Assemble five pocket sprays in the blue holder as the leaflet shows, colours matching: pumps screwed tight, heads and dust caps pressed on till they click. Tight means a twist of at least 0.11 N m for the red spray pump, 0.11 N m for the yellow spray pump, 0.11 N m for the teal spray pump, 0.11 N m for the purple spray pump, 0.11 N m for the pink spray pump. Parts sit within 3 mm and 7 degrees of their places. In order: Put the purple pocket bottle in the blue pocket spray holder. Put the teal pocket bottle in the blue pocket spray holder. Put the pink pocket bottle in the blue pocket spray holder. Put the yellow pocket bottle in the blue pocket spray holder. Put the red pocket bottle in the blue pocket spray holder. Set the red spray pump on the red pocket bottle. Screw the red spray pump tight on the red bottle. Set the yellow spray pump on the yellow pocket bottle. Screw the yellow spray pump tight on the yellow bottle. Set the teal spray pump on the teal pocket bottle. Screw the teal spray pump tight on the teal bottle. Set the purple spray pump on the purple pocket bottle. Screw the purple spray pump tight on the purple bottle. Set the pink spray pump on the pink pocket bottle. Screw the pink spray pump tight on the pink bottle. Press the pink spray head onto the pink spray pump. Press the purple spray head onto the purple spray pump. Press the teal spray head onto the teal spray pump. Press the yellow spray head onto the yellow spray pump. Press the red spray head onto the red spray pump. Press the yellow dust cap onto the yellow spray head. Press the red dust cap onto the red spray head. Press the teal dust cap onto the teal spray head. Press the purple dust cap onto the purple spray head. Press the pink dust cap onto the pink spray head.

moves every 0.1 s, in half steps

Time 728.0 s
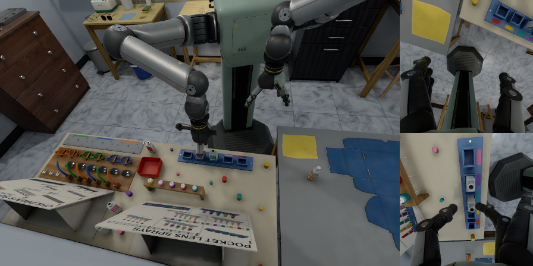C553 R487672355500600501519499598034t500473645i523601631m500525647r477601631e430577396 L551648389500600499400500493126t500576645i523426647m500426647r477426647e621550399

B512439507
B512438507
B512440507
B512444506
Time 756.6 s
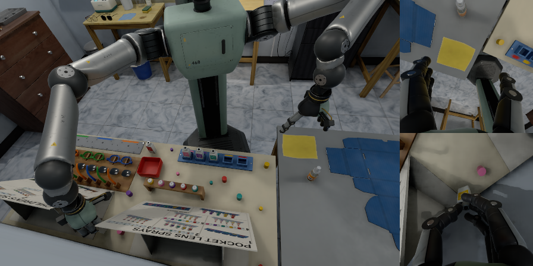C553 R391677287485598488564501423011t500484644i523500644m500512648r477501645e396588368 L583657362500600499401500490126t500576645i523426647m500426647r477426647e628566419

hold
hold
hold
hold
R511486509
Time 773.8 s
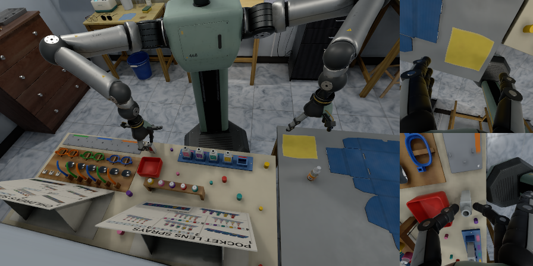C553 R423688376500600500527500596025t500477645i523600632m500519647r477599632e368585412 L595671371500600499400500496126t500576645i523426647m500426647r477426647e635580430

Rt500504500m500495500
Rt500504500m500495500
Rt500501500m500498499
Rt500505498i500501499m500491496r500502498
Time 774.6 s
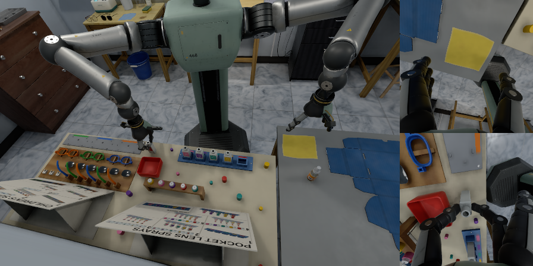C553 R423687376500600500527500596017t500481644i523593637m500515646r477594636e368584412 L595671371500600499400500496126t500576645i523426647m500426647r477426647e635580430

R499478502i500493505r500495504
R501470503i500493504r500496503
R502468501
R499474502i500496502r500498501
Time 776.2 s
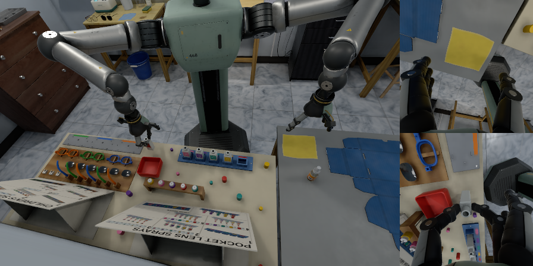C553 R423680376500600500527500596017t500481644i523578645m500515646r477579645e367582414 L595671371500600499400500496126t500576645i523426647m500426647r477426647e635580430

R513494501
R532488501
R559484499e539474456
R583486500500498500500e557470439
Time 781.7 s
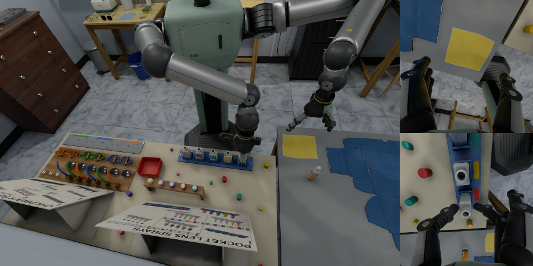C553 R528686351500600501521499598031t500474645i523585642m500523646r477585642e464584378 L596671371500600499400500496126t500576645i523426647m500426647r477426647e635580430

Rt500499500i500513491r500513491
Ri500511492r500511491
Ri500507495r500509493
Rr500506495
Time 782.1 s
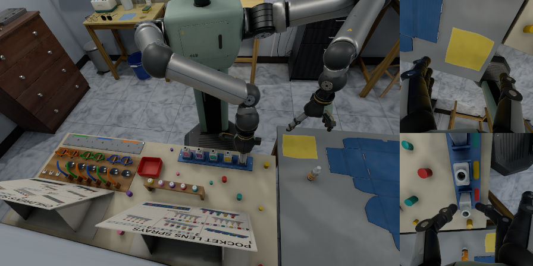C553 R528686351500600501521499598034t500473645i523600632m500525646r477598633e464584378 L596671371500600499400500496126t500576645i523426647m500426647r477426647e635580430

hold
Ri500502498
R499490502r500503498
R498480503r500503497
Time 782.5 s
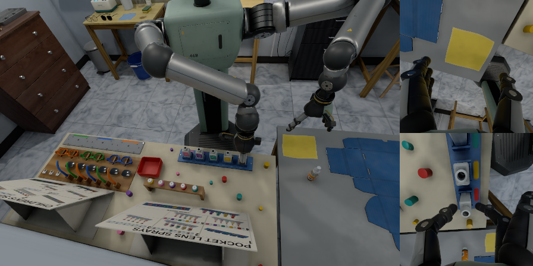C553 R528686351500600501521499598034t500473645i523601631m500525646r477600631e464584378 L596671371500600499400500496126t500576645i523426647m500426647r477426647e635580430

R498470503
R496466502r500501499
R497472501
R497482501
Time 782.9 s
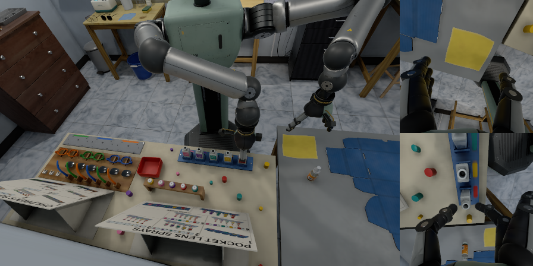C553 R528680351500600500521500598034t500473645i523601631m500525646r477603629e463580379 L596671371500600499400500496126t500576645i523426647m500426647r477426647e635580430

R499492502
hold
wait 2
Rt500498501i500501499m500503501
Rt500486504i500495504m500514503
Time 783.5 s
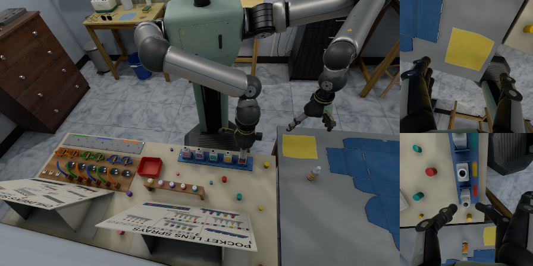C553 R528679351500600501521499598035t500473645i523601631m500525647r477603629e463580379 L596671371500600499400500496126t500576645i523426647m500426647r477426647e635580430

Rt500472505i500485510m500531504
Rt500461501i500482511m500537501
Rt500465498i500481510m500534497
Rt500476496i500489504m500522496
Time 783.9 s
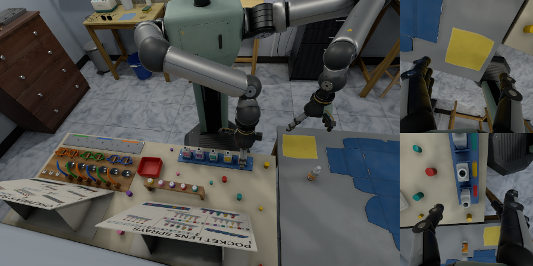C553 R528679351500600501521499598107t500439649i523578646m500563650r477603629e463580379 L596671371500600499400500496126t500576645i523426647m500426647r477426647e635580430

Rt500486496
hold
hold
R493494500t500501499i500498499m500497499
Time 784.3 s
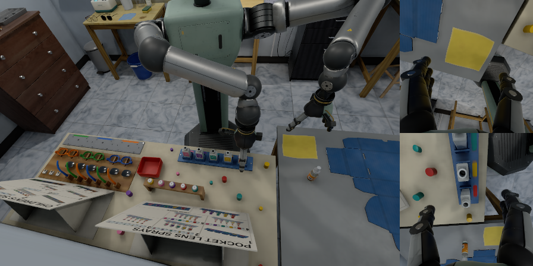C553 R528679351500600501521499598126t500426646i523574647m500574647r477603629e463580379 L596671371500600499400500496126t500576645i523426647m500426647r477426647e635580430

R488490497t500505500i500493500m500493500
R479488492t500508500i500491500m500491500
R471486486500502500500t500510500i500490500m500490500
R465486485500504500500t500509499i500490499m500490499
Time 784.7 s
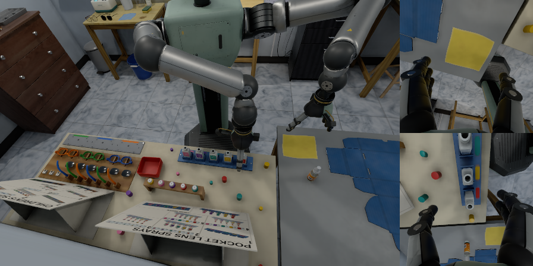C553 R524677349500600501522499598112t500434646i523564647m500564647r477603629e460578378 L596671371500600499400500496126t500576645i523426647m500426647r477426647e635580430

R463488484500504500500t500508499i500489499m500490499
R461490483500504500500t500506500i500489500m500490500
R461492483500504500500t500506500i500489500m500489500e478492498
R461492483500504500500t500507499i500489500m500489500e478492498
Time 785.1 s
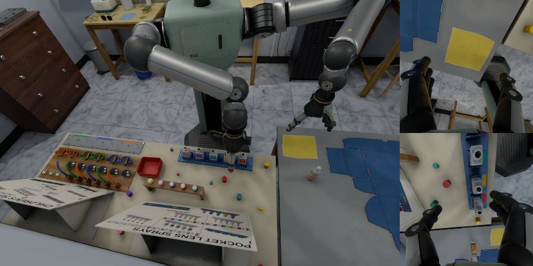C553 R517675345500600501525499597091t500442645i523550646m500551647r477603629e454576378 L596671371500600499400500496126t500576645i523426647m500426647r477426647e635580430

R463492484500504500500t500508499i500489500m500488500e478496498
R461494483500504500500t500509499i500489500m500489500e478498498
R461494483500504500500t500509500i500488500m500488500e479498499
R463494484500506500500t500509500i500488500m500488500
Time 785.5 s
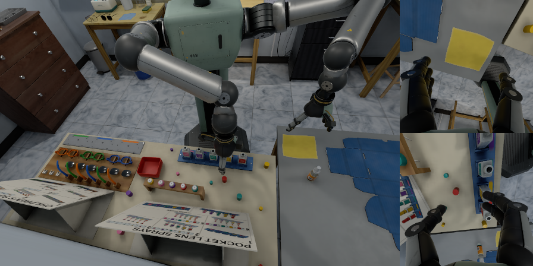C553 R509674341500600501528499596069t500451645i523537646m500537647r477603629e448575377 L596671371500600499400500496126t500576645i523426647m500426647r477426647e635580430

R463494484500506500500t500510500i500488500m500488500
R462496481500506500500t500510500i500489500m500489500
R462496481t500510500i500495500m500495500
R461496483500504500500t500511500i500496500m500496500
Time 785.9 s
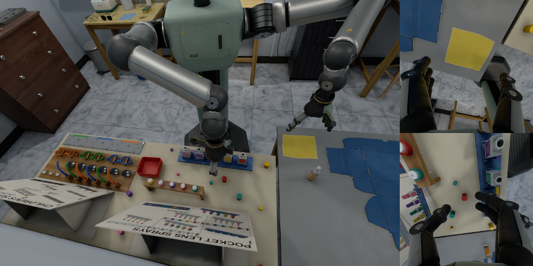C553 R501673336500600501531499595046t500462645i523524646m500525647r477603629e443575377 L596671371500600499400500496126t500576645i523426647m500426647r477426647e635580430

R461496483500506500500t500512500
R461496483500506500500t500508500i500500501m500499500
R461498483500504500500t500503499i500496499m500496499r500499501
R461498483498504499500t500501500i500499500m500499500r500500501
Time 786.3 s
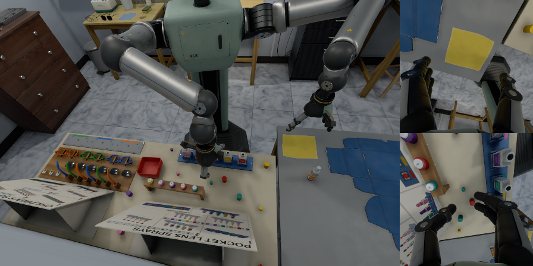C553 R494673333500600501535499594035t500471645i523524647m500523647r477603629e438575377 L596671371500600499400500496126t500576645i523426647m500426647r477426647e635580430

R461498483498506499500t500503500
R463498484500506500500t500502500i500499500m500499500
R461498483t500507499i500495499m500495499r500497502
R461500483500504500500t500502500i500501500m500501500r500501499
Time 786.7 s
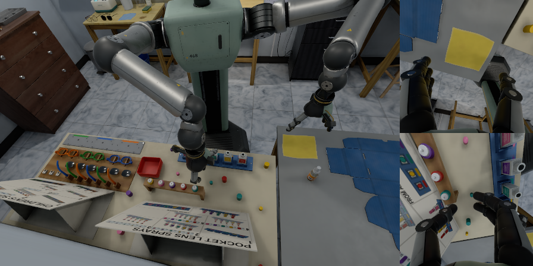C553 R485673328500600501538499592029t500474644i523521646m500521646r477601631e433575377 L596671371500600499400500496126t500576645i523426647m500426647r477426647e635580430

R461500483i500501500m500501500
R463502484500502500500t500500501i500503501m500503501
R461502483499504502500
R461502483
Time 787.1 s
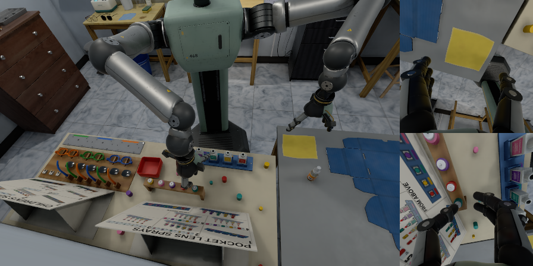C553 R477673324500600501541499591029t500475645i523522647m500522647r477601631e430576377 L596671371500600499400500496126t500576645i523426647m500426647r477426647e635580430

R465504485e496500500
R471506486
R476506490r500502498
R484506495
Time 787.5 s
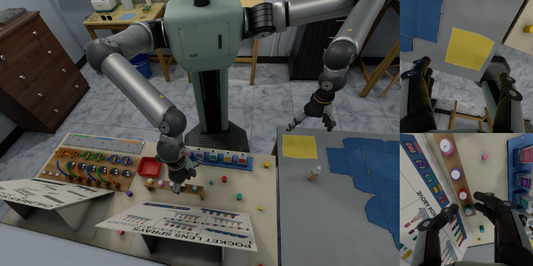C553 R471675320500600501541500591029t500475645i523522647m500522647r477601631e428576377 L596671371500600499400500496126t500576645i523426647m500426647r477426647e635580430

R489502498
R494500501
Rr500503497
hold
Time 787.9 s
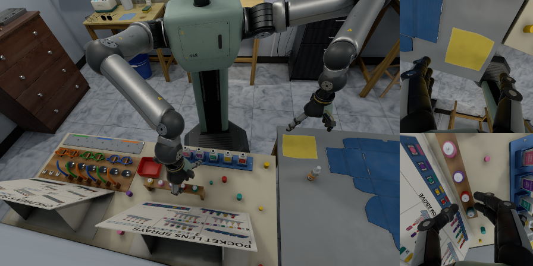C553 R470675320500600501541500591029t500475645i523522647m500522647r477601631e427576377 L596671371500600499400500496126t500576645i523426647m500426647r477426647e635580430

hold
R499512502
R499526502
R497530501
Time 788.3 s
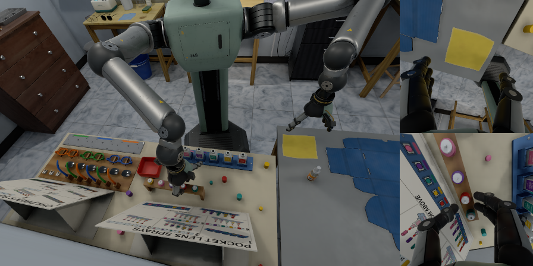C553 R470679320500600501541500591029t500475645i523522647m500522647r477601631e428578376 L596671371500600499400500496126t500576645i523426647m500426647r477426647e635580430

R497526501
R499516502
R498508503
R498504503
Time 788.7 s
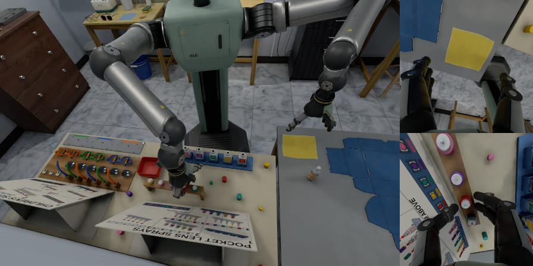C553 R470682320500600501541500591029t500475645i523522647m500522647r477601631e428581376 L596671371500600499400500496126t500576645i523426647m500426647r477426647e635580430

hold
hold
Rt500502500i500498500m500498500r500502498
Rt500506500i500494500m500494500
hold
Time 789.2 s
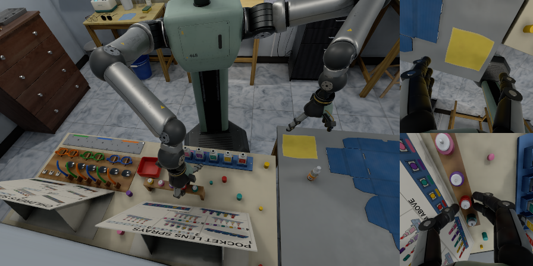C553 R470683320500600501541500591024t500478645i523519647m500520647r477600632e428581375 L596671371500600499400500496126t500576645i523426647m500426647r477426647e635580430

Rt500506500i500494500m500494500
Rt500506500i500494500m500499500
Rt500506500i500494500m500500499
Rt500506500i500494500m500500499
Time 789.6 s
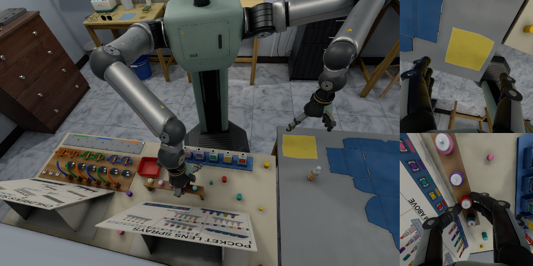C553 R470682320500600501541500591018t500484645i523515648m500520647r477600632e428581375 L596671371500600499400500496126t500576645i523426647m500426647r477426647e635580430

Rt500502499i500497499m500495499
Rt500504498i500494497m500492498r500501499
Rt500507496i500492496m500490497r500497502
R497498501t500508497m500490497r500494505
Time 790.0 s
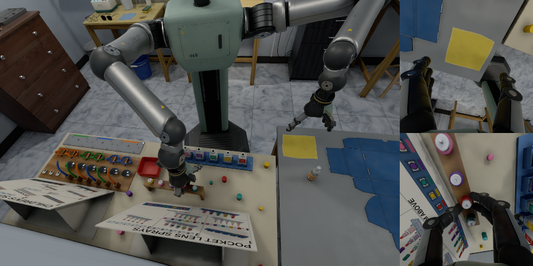C553 R470682320500600501541500591016t500485645i523514647m500519647r477596635e428581375 L596671371500600499400500496126t500576645i523426647m500426647r477426647e635580430

R497490501t500508497r500494505
R497478501r500496503
R499462502t500507497i500492497r500496502
R500452504r500497502
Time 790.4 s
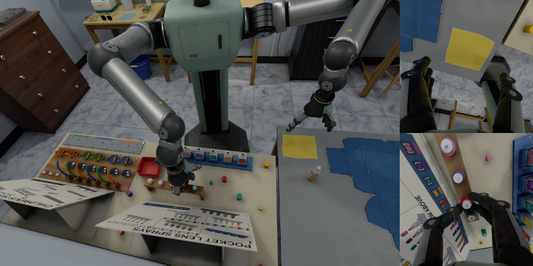C553 R470677319500600500541500591010t500486644i523513647m500514646r477590639e428579376 L595671371500600499400500496126t500576645i523426647m500426647r477426647e635580430

R499442502t500505498i500494498m500498499r500497502
R498440503r500495503
R499450502r500497502
R498466503m500497499
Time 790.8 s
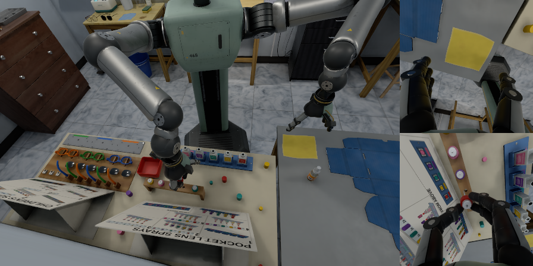C553 R470666320500600500541500591011t500486644i523513647m500515646r477586642e427572378 L596671371500600499400500496126t500576645i523426647m500426647r477426647e635580430

R498484503
hold
hold
R507492507501490498500
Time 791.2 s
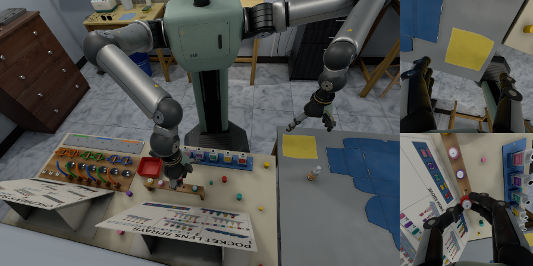C553 R470665320500600501540499592011t500486644i523513647m500515646r477587641e427571379 L596671371500600499400500496126t500576645i523426647m500426647r477426647e635580430

R521484515501476498500
R538482526501454498500e529476506
R552484535503434499500
R558486536503420499500
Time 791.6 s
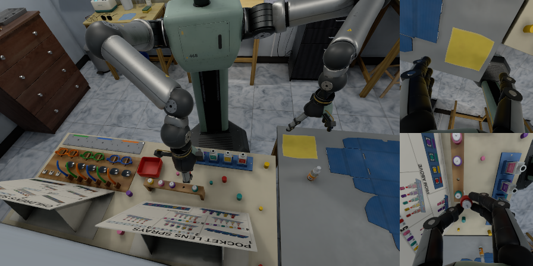C553 R479662325500600502503498600011t500486644i523513647m500515646r477587641e432566380 L596671371500600499400500496126t500576645i523426647m500426647r477426647e635580430

R554488534503414499500
R551492532503410499500t500506498i500493498m500496499
R548494532503410499500t500507497m500495499
R546494531502412501500i500492497
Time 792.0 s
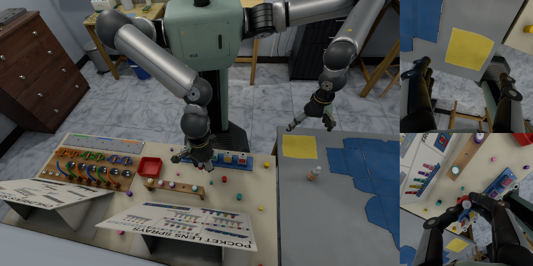C553 R489660331498600504447496584011t500486644i523513647m500515646r477587641e441561383 L596671371500600499400500496126t500576645i523426647m500426647r477426647e635580430

R545494530502412501500
R546496531503410502500e552490511
R546496531503410502500e551490513
R548498530501410503500e547494511
